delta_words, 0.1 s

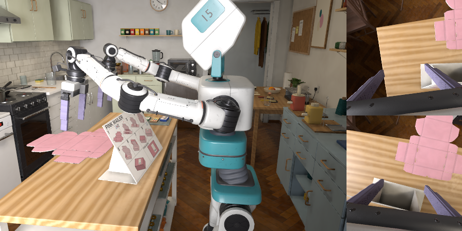R -348 321 1377, -17 98 2, 12 0 99, 128. L -391 323 1035, -17 99 3, 12 0 99, 128. Base. Camera 640, 0 28 96, 100 0 0

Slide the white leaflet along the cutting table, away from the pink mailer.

R right 2 up 8 away 1 L right 6 down 6 away 2 tipaway 0 B500500500
